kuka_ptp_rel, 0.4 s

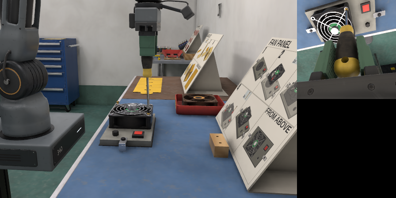R joints 7 2 100 0 78 -4, 442 -49 232, 0 0 -100, -6 -100 0, 31. Torso joints 399. Base. Camera 503 -768 288, -8 97 -25, 100 9 1

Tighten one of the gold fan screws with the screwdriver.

PTP_REL {A1 0.40, A2 0.16, A3 -0.19, A4 0.42, A5 0.18, A6 22.42}
GRIP(21.8)
